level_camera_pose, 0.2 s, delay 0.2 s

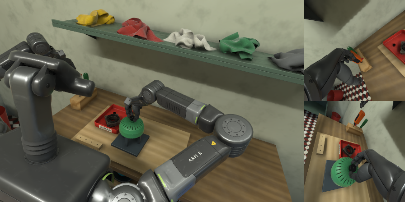R -32 529 634, 0 100 0, -61 0 79, 25, tips 15 27 124, 23 68 126, 6 66 126, -10 40 66, -21 39 60. L -401 456 831, 0 100 0, -36 0 -93, 69, tips 15 -5 124, 21 -89 125, 5 -89 125, -12 -89 122, -27 -91 109. Base. Camera 711, 6 56 83, 99 -11 0
R492632408500600500439500579025t500500500i500500500m500500500r500500500l500500500 L400614458500600500464500407069t500500500i500500500m500500500r500500500l500500500 B500500500

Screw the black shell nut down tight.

R492632408500600500468500595004t502523492i499487496m500489495r500500498l500500498 L400614458500600500464500407070r500499500
